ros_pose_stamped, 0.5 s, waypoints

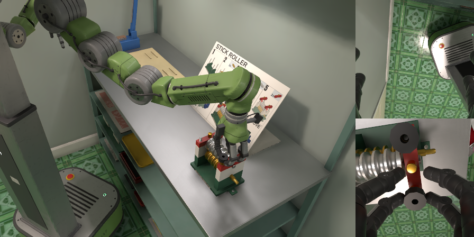R 85 -781 159, 0 0 -100, -61 -80 0, 21, tips 18 -19 147, 18 18 146, -18 20 147, -18 -20 147. L 418 256 161, 0 0 -100, -38 -92 0, 126, tips 18 74 147, 18 -74 147, -18 -74 147, -18 74 147. Base. Camera -535 -936 809, 68 36 -63, 48 -88 2
right_pose: {position: {x: 0.0852, y: -0.7808, z: 0.1592}, orientation: {x: -0.947, y: 0.320, z: -0.001, w: 0.002}}
right_gripper: {position: 0.0208}
right_thumb: {thumb_x: 0.0183, thumb_y: -0.0185, thumb_z: 0.1470}
right_index: {index_x: 0.0184, index_y: 0.0182, index_z: 0.1462}
right_middle: {middle_x: -0.0184, middle_y: 0.0202, middle_z: 0.1471}
right_ring: {ring_x: -0.0184, ring_y: -0.0202, ring_z: 0.1469}
left_pose: {position: {x: 0.4182, y: 0.2560, z: 0.1612}, orientation: {x: -0.981, y: 0.195, z: 0.001, w: 0.000}}
left_gripper: {position: 0.1261}
left_thumb: {thumb_x: 0.0184, thumb_y: 0.0740, thumb_z: 0.1466}
left_index: {index_x: 0.0184, index_y: -0.0741, index_z: 0.1465}
left_middle: {middle_x: -0.0184, middle_y: -0.0741, middle_z: 0.1465}
left_ring: {ring_x: -0.0184, ring_y: 0.0741, ring_z: 0.1465}
base: {forward: 0.0000, left: 0.0000, turn_left: 0.000}

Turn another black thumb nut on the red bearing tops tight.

right_pose: {position: {x: 0.0839, y: -0.7819, z: 0.1593}, orientation: {x: -0.927, y: 0.375, z: 0.000, w: 0.000}}
right_thumb: {thumb_x: 0.0183, thumb_y: -0.0181, thumb_z: 0.1465}
right_index: {index_x: 0.0184, index_y: 0.0189, index_z: 0.1469}
right_middle: {middle_x: -0.0184, middle_y: 0.0066, middle_z: 0.1424}
right_ring: {ring_x: -0.0184, ring_y: -0.0075, ring_z: 0.1432}
left_pose: {position: {x: 0.4182, y: 0.2563, z: 0.1611}, orientation: {x: -0.981, y: 0.195, z: 0.001, w: 0.000}}
base: {forward: 0.0001, left: 0.0000, turn_left: 0.000}
